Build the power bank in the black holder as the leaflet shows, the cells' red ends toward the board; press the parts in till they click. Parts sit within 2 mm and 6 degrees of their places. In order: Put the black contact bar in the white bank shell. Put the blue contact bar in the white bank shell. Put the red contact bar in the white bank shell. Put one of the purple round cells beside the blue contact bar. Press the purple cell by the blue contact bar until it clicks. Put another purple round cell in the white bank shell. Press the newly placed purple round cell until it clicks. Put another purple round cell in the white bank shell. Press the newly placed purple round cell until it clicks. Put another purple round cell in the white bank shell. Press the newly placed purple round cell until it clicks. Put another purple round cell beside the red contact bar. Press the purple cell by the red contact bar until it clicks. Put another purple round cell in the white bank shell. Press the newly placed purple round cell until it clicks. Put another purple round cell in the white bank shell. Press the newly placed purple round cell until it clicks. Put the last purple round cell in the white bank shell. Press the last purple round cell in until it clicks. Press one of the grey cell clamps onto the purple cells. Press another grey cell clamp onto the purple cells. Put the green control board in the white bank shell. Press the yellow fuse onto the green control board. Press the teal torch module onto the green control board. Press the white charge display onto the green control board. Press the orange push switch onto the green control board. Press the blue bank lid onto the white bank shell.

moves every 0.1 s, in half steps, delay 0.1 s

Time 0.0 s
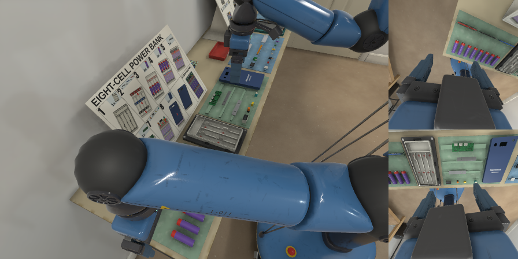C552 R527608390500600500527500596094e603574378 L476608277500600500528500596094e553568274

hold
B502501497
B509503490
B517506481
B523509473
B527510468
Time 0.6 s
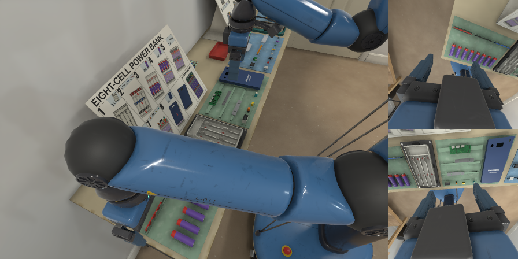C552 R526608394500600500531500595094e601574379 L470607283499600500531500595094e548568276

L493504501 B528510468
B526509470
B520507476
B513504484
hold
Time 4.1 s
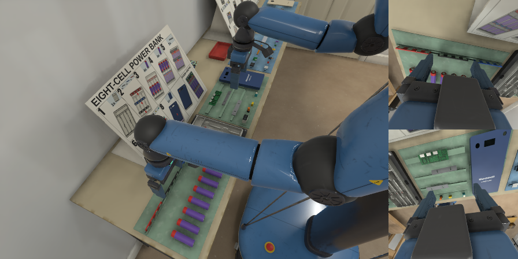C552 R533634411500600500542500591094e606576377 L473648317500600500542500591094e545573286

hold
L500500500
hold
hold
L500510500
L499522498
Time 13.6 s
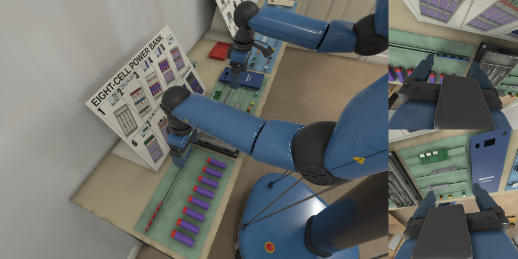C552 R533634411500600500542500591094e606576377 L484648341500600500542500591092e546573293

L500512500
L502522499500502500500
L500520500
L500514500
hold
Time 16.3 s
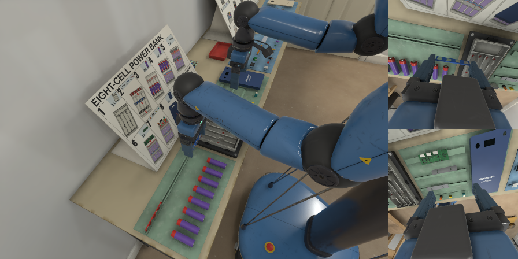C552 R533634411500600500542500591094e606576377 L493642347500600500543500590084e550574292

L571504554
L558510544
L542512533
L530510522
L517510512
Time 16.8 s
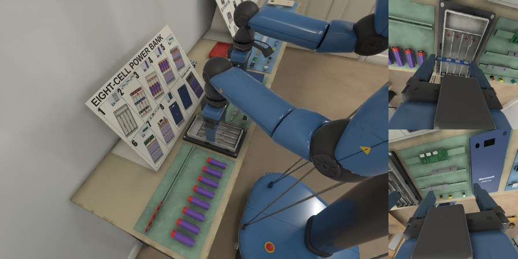C552 R533634411500600500542500591094e606576377 L510643360500600500543500590084e554574294

L505510503
L500506500
L499502498500498500500
hold
L500500500500500500500
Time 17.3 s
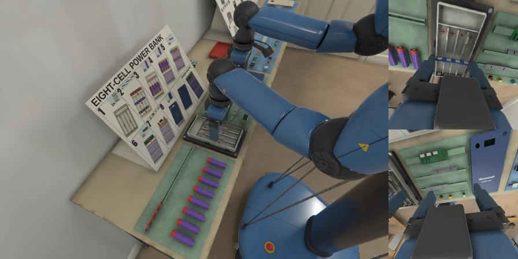C552 R533634411500600500542500591094e606576377 L512645362500600500542500591084e554574295

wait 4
L500500500
L502504499500502500500
L502508499
L502512499
L500512500
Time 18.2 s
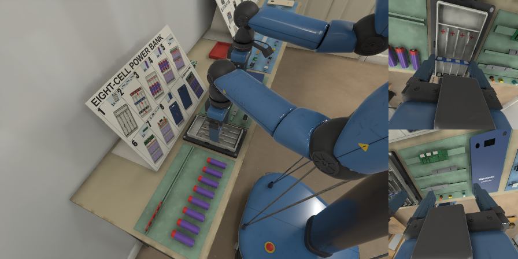C552 R533634411500600500542500591094e606576377 L512647362500600500543500590084e554574295

L500510500
L500510500
L500510500
L500508500
hold
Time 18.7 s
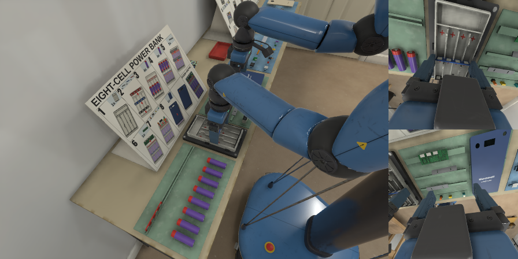C552 R533634411500600500542500591094e606576377 L512650362500600500543500590084e554574296

hold
L500500500500500500514
L500500500500500500508
hold
hold
hold
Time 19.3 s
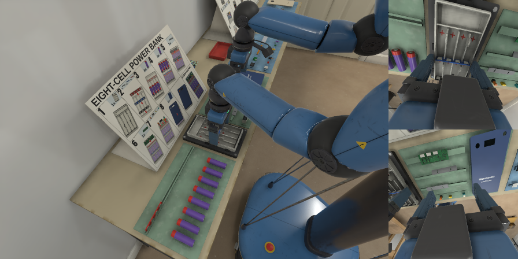C552 R533634411500600500542500591094e606576377 L512650362500600500543500590092e554574296

L500500500
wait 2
L500490500
L499480498
L490478485
L481482469
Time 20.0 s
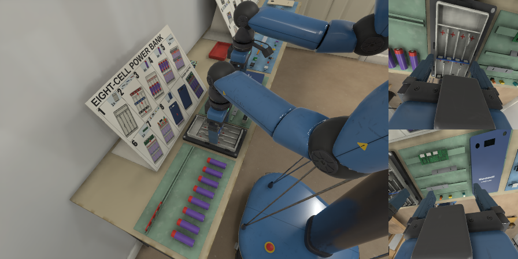C552 R533634411500600500542500591094e606576377 L512647361500600500543500590092e554574295

L470482455
L458482444
L449490428
L440500417
L435502411
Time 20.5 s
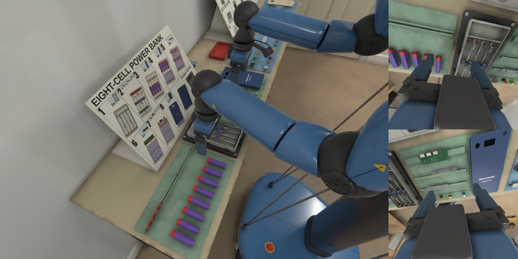C552 R533634411500600500542500591094e606576377 L501644346500600500543500590092e555575289

L435502411
L435502411
L435502411
L435502411
L435502411500498500500
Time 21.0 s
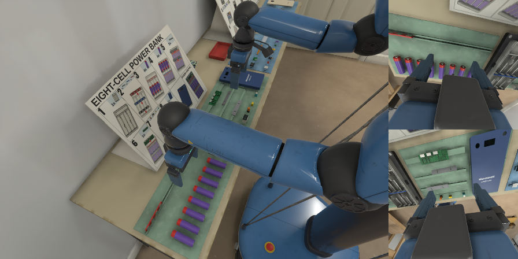C552 R533634411500600500542500591094e606576377 L483644321500600500543500590092e553575284

L435502411
L436502413498500501500
L443506425
L454510439
L467510455
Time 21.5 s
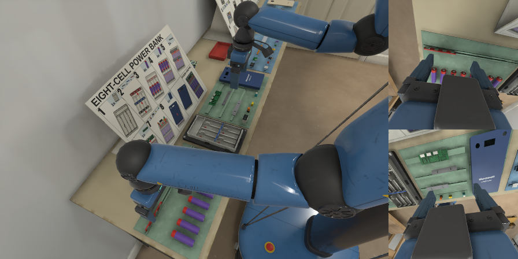C552 R533634411500600500542500591094e606576377 L466646299501600501542499591092e544574282

L476508470
L488510484
L496508495
L500504500
hold
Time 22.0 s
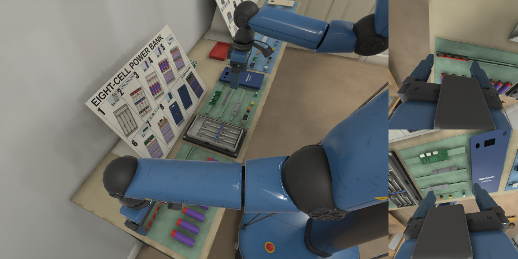C552 R533634411500600500542500591094e606576377 L462648293500600500542500591092e539572281

hold
L500512500
L499522498
L499520498
L500514500
L500508500
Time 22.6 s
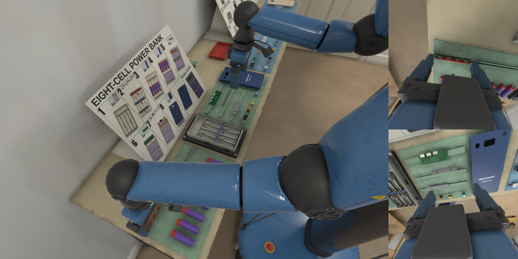C552 R533634411500600500542500591094e606576377 L462652293500600500542500591092e538572282

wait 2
L500498500500500500460
L500500500500500500460
L500500500500500500460
hold
L500498500500500500460
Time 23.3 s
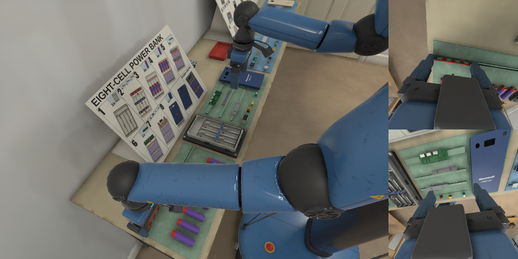C552 R533634411500600500542500591094e606576377 L462653293500600500542500591089e538572282

L500500500500500500490
L500500500500500500490
L500500500500500500490
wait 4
L500484500
L502468503
L508464517
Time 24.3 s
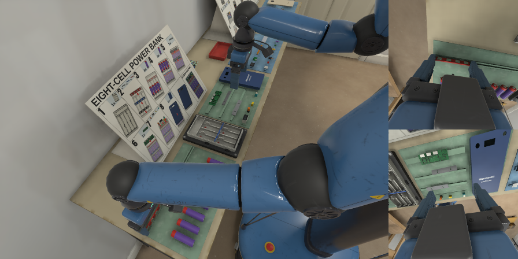C552 R533634411500600500542500591094e606576377 L462652293500600500542500591084e538572282

L515468532
L523470548
L530470563
L538480580
L542494592
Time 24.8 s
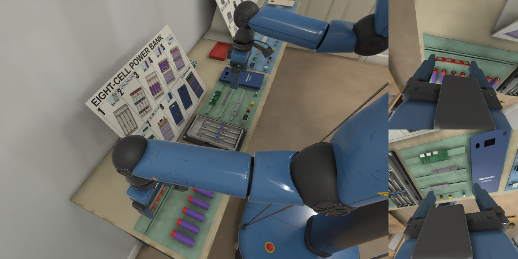C552 R533634411500600500542500591094e606576377 L466643304500600500542500591084e543573283

L544498598
L544500598
L544500598
L544500598
L544498601
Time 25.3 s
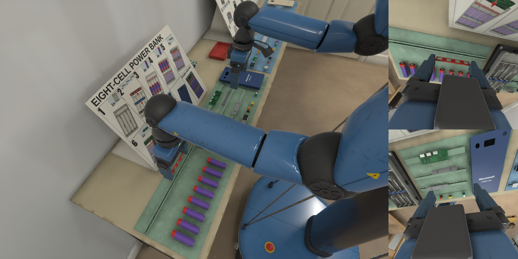C552 R533634411500600500542500591094e606576377 L479642330500600499542501591084e547574289

L544498601
L545500599
L543500596
L537504583
L530508568
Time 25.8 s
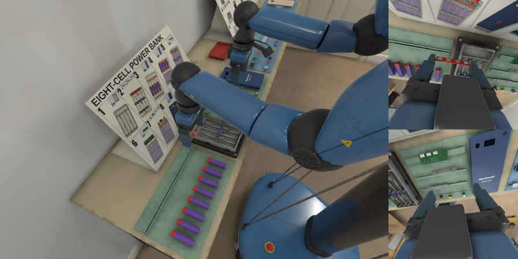C552 R533634411500600500542500591094e606576377 L491642357500600499542501591084e545571299

L521510549
L514510534
L508512517
L502510506
hold
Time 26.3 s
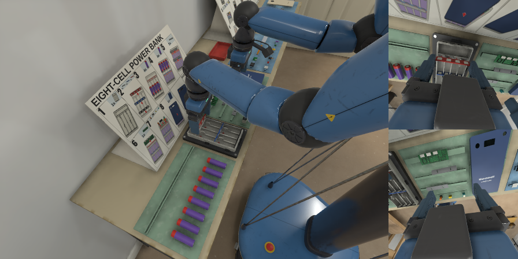C552 R533634411500600500542500591094e606576377 L496645369500600500542500591084e543568307

hold
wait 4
L502502499
L502506499
L500510500
L500510500
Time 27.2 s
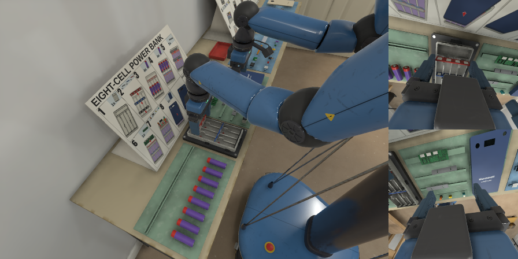C552 R533634411500600500542500591094e606576377 L497646369500600500542500591084e543568307

L499510498
L499512498
L500512500
L500510500
L500506500
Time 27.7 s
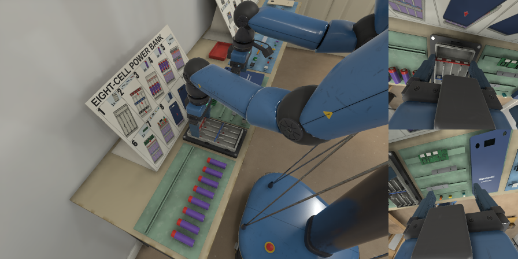C552 R533634411500600500542500591094e606576377 L496649369500600500542500591084e543568308

hold
hold
L500502500499500498514
L500502500499500498508
hold
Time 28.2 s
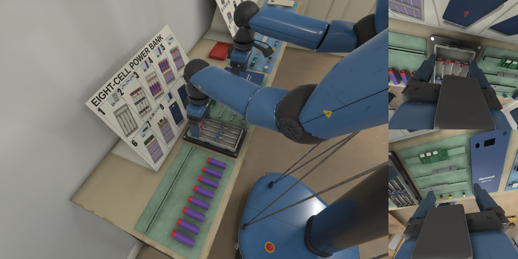C552 R533634411500600500542500591094e606576377 L496650369500600500542500591084e542568308

hold
hold
hold
hold
hold
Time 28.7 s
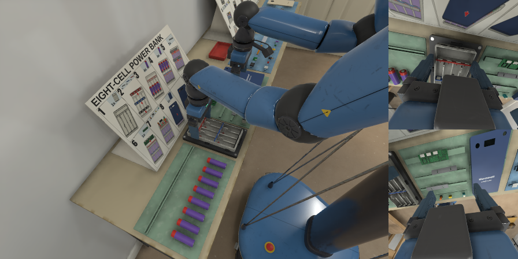C552 R533634411500600500542500591094e606576377 L496650369501600500542500591092e542568308

L500488500
L502480499
L503480495500506500500
L504482492500512500500
L506482485500518500500
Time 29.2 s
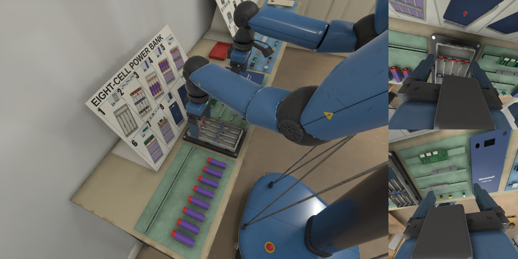C552 R533634411500600500542500591094e606576377 L497647369501600500544500590092e543568307

L507482479500524500483
L507488477500530500500
L509496473500534500500
L509502470500536500500
L509502470500536500500
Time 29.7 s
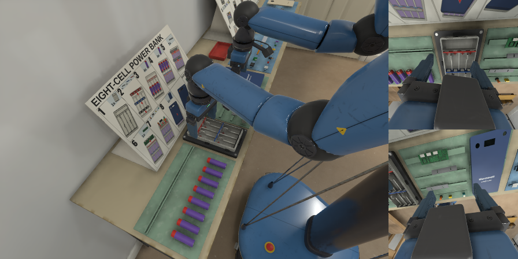C552 R533634411500600500542500591094e606576377 L499644363500600500565500576092e547571301

L510500471500538500500
L510500471500538500500
L510502471500536500500
L510502471500536500500
L509500473500536500500
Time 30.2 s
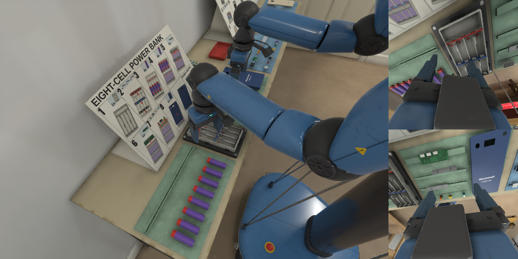C552 R533634411500600500542500591094e606576377 L501644355500600500587500549075e552574294

L509500470500536500500
L509500470500538500500
L510502471500538500500
L510502471500536500500
L510500471498536501500
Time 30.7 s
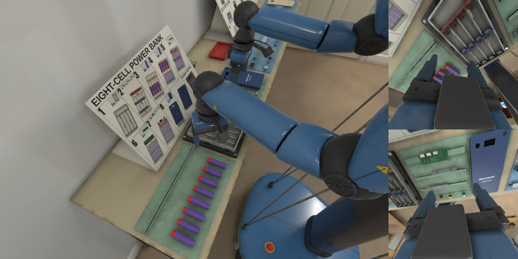C552 R533634411500600500542500591094e606576377 L504644347500600500599500515075e556575288

L510500471498536501500
L510500471500536500500
L509502470500536500500
L508502471500536500500
L509506475500532500500
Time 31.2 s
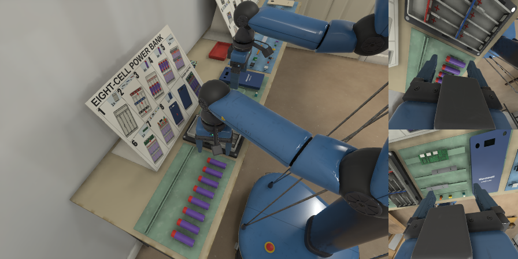C552 R533634411500600500542500591094e606576377 L506644339500600500598500480075e561576282

L508508481500526500500
L506510485500518500500
L503510490500512500500
L501510494500506500500
L500510497500502500500
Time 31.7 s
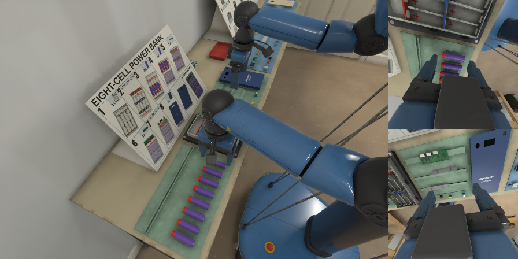C552 R533634411500600500542500591094e606576377 L508647334500600500591500459075e564576278

hold
hold
L501500502
hold
L500502500
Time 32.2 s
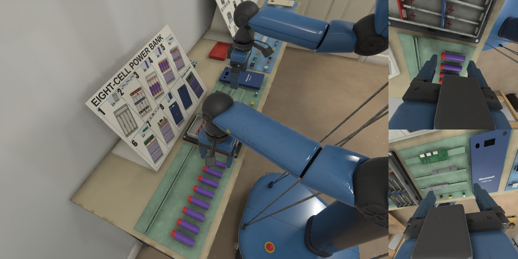C552 R533634411500600500542500591094e606576377 L508648334500600500591500458075e564576278

L500510500
L500520500
L500520500
L500514500
L500508500
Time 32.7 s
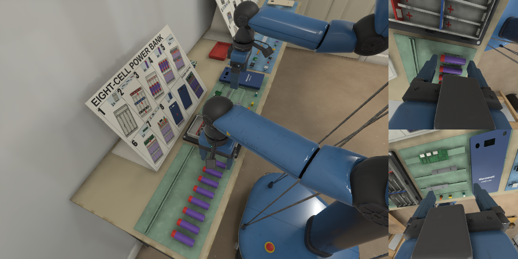C552 R533634411500600500542500591094e606576377 L508652334500600500591500458075e564576279

hold
hold
L500498500500500500460
L500500500500500500460
L500500500500500500460
hold
